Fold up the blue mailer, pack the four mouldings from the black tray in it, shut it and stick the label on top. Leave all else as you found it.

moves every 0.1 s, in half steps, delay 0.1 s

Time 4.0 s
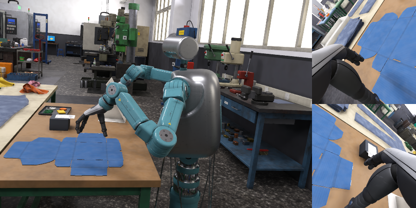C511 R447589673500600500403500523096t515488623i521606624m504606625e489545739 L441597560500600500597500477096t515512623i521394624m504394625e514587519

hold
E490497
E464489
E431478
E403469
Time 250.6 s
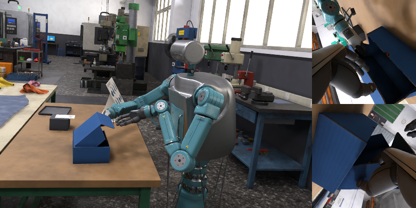C511 R421612637411520459541497409000t515542622i520553624m504555624e488597741 L465598606420537452548490413030t515475624i521431626m504431625e542624565

L482508491
L477508492
L479506494499500502500
L483510495498500508500
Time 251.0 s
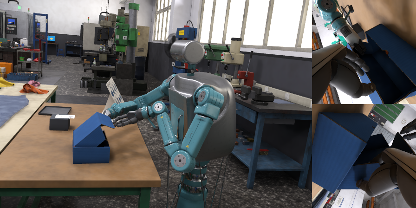C511 R421611637411520459541497409000t515542622i520553624m504555624e488597741 L462599605420536452548491413030t515475624i521431626m504431625e542623564

Rt504516493i499485493 L489514495496500513500
Rt501506498i500495498m500499500 L496512499497500512500
Rt500499500i501500500m500501500
Rt501499500i502501500m500502500
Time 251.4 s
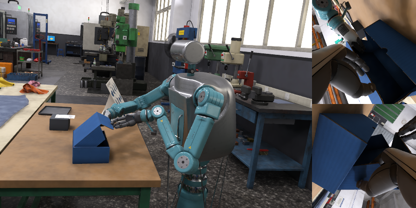C511 R421612637411520459541497409000t514541622i518554624m504555624e488597741 L460600604418529451549492413030t515475624i521431626m504431625e546624562

Rt501498500i501502500m500502500
Rt501498500i500502500m500503500
Rt501494500i500505500m500505500
Rt500493501i501507500m500505500
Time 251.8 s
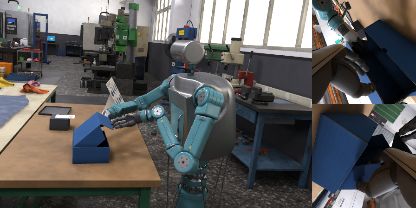C511 R421612637411521459541497409003t515539622i520557624m504558624e487597741 L460601604418529451549492413030t515475624i521431626m504431625e546624562

Rt500493502i501506501m500504501 Lm501499501
Rm500503501
R506500500t500497501
R537502508497502495500
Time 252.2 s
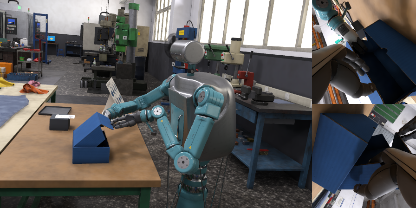C511 R421612637411520459541497409018t515531624i521564625m504564625e487597741 L460601604418529451549492413030t515475624i521431626m505431626e546624562

R572504516494502492500t500499500
R589506523494504492500 L500500500
R589506525494504492500i500501500
R576502534494504490500 Lm499500500
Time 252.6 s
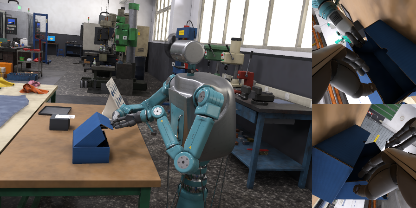C511 R436613641412524460539492408019t515530624i521564625m504564625e498604745 L460601604418529451549492413030t515475624i521431626m505431626e546624562

R558494545496502486500t500502500i500497500m500498500 Lm499500499
R524480555500502479500t500505500i500495500m500496500
R489464555504502472500i500495500m500496500e477422552
R458456544507502469500t500504500i500495500m500496500e446406537
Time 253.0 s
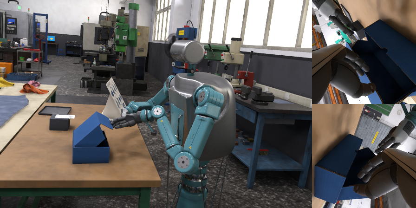C511 R445611651414534461536486408013t515533624i521561625m504562625e509601754 L460600604418529451549492413030t515475624i521431626m504431625e546624562

R442454529510502465500t500504500i500495500m500496500e432410518
R426454512510502463500t500504500i500495500m500496500e427440487
R416456495511502462500t500504500i500494500m500495500
R411460477513502462500t500504500i500495500m500495500
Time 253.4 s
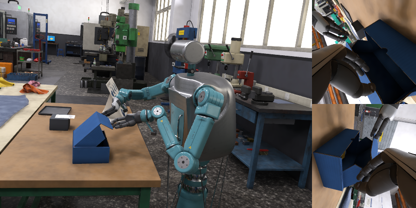C511 R432602656426557466530484406003t515537624i521555626m504557625e496584758 L460600604418529451549492413030t515475624i521431626m504431625e546624562

R411464462513502462500t500504500m500495500 Lm501500501
R417474447513504462500m500498500
R427488436515504463500t501508498i499493498m500498499
R440502427516504465500t502518493i499487494m500495497 Lm500499500
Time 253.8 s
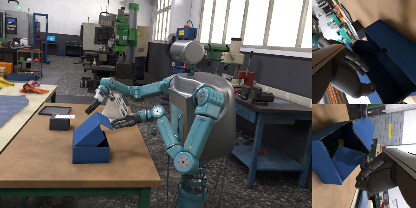C511 R415597647445579474524485404000t515541625i521552626m504552625e477583739 L460601604418529451549492413030t515475624i521431626m504431626e546624562

R453512418516504465500t502520491i499485493m500494497
R466526407516504465500t501511496i499492496m500497499
R480536401516504467500t500501500i498499500m500501501
R493540398515504471500t501499500
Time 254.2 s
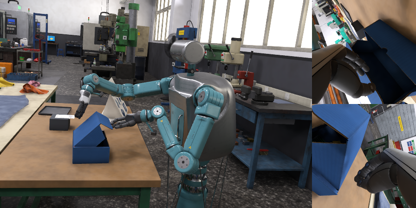C511 R407601630468593484520490402000t514545623i523549625m504550624e464577712 L460601604418529451549492413030t515475624i521431626m504430625e546624562

R504538397511504476500
R521534398508502488500t501501499
R531530407504502495500
R522520444
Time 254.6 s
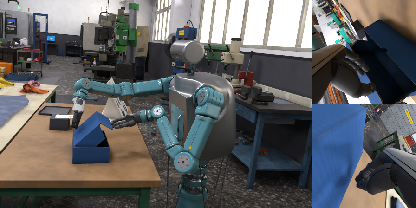C511 R409607611482598491517494402000t514542624i522550626m504551625e462571685 L460601604418529451549492413030t515475624i521431626m504430625e546624562

R508508479
Ri500499499 Lm500501500
hold
hold
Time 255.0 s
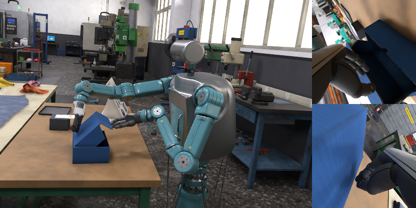C511 R412609604482598492517495402000t514542623i522550626m504551625e464571679 L460601604418529451549492413030t515475624i521431626m504430625e546624562

Rt501502499
R499500502
R499502502
R499502502
Ri501502500
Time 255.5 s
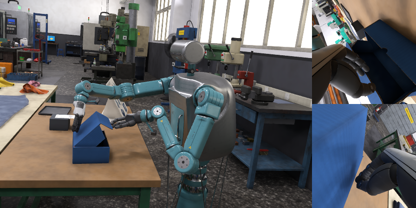C511 R412609604482598492517495402000t513541623i521548625m504551625e464571680 L460601604418529451549492413030t515475624i521431626m504431625e546624562

Rt501502499
hold
R502502501
R506506502
R508510502
R508510502
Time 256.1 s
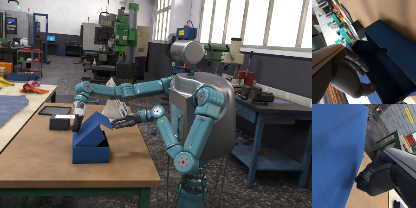C511 R413610604482598492516495401000t513540623i522548625m504551625e464572681 L460601604418529451549492413030t515475624i521431626m504431625e546624562

R506508502 L494506498498500506500m499499500
L487518494495500519500
Ri501503501 L481526493492500527500
L481528495493502525500
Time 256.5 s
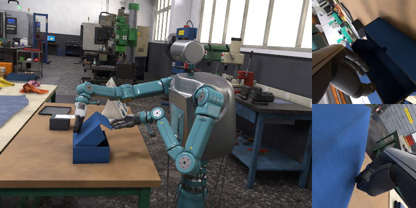C511 R413611604482598491516494402000t513540623i522547624m504551625e464573682 L459601604417526451549493413030t515475624i521431626m504431625e549624560

L483522495495502517500m501499501
L485516496
R504508501t501502499 L488514497502500494500
R504510501 L492516498506500479500i499499500
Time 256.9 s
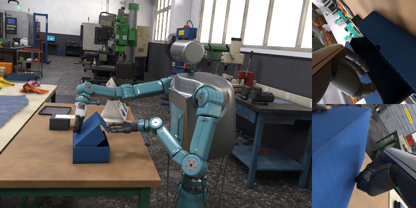C511 R413611604482598491516494402000t513540623i522547625m504551625e464573682 L455606603414510451549497413029t515475624i522431625m504431625e555625559

R506510502 L494516498507500469500
R506510502 L492512498508500465500
R506510502i501503501 L492508498510500465500m500498501
L490504497510500465500
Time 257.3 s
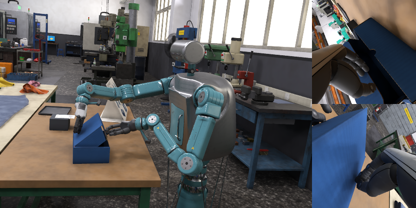C511 R414611604482598491516494402000t513540623i522547625m504551625e464574683 L454610602417529452548492413030t515475624i521430626m504431625e548623558

R506510502 L492502498508500465500
R508512502 L494502498508500463500i500501500m500497501
R510514503 L496506499510500465500
R510516503502500499500 L496508499509498467500
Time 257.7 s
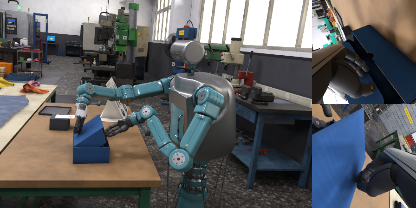C511 R414612605482598491516494402000t513540623i522547625m504551625e464575684 L453611602427552454545486412030t515475624i521430626m504432625e538620560

R510518503e499504510 L498508499508498471500
R510518503 L500508500507500477500m500496501e472486503
R509520505 L500508500505500483500e479486494
R510522503 L500506500504500487500e482486489
